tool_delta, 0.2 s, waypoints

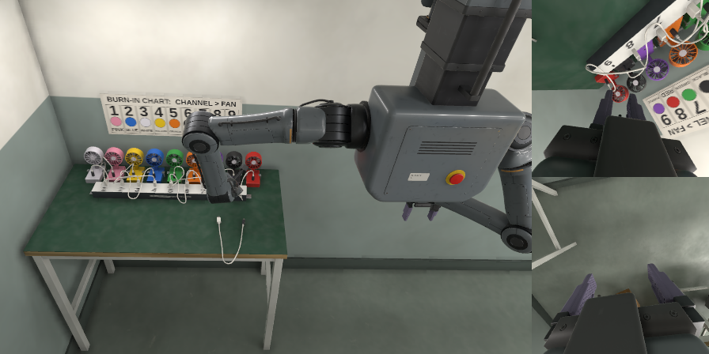R 667 1007 1037, 0 100 0, 100 0 7, 94. L -70 983 1156, 5 56 83, -68 -59 44, 28. Base. Camera 1133, 4 63 77, 100 -7 0

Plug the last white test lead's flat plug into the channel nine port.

R500500500 L511496493497491489500 B500500500
